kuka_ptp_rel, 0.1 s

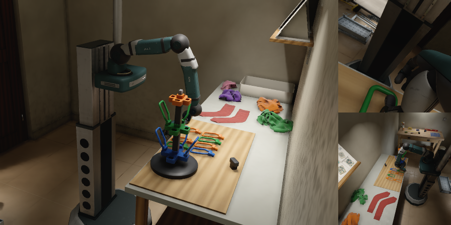R joints -3 67 100 51 -163, 383 -6 888, -2 -17 -98, -98 17 -1, 15, tips 17 26 106, 17 68 108, 6 44 74. Torso joints 848. Base. Camera 906 -1514 1727, -31 87 -39, 93 36 7

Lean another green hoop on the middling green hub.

PTP_REL {A1 0.30, A2 0.15, A3 0.33, A4 -0.45, A5 -1.67}
